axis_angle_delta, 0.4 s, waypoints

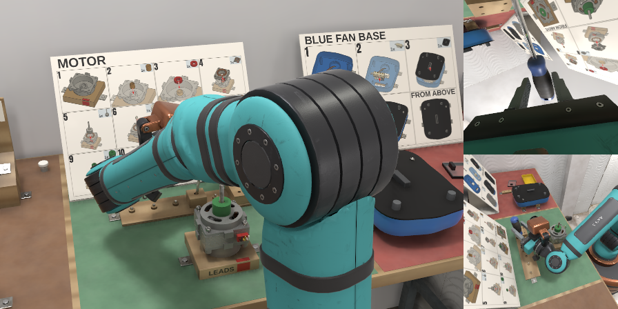R 695 -155 153, 32 -95 7, 95 32 1, 42. Camera -180 280 655, 76 -43 -49, -48 -88 2

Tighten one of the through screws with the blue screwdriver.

position: 0.0 -0.1 0.2; rotation: 0.95 0.32 0.00 13.7
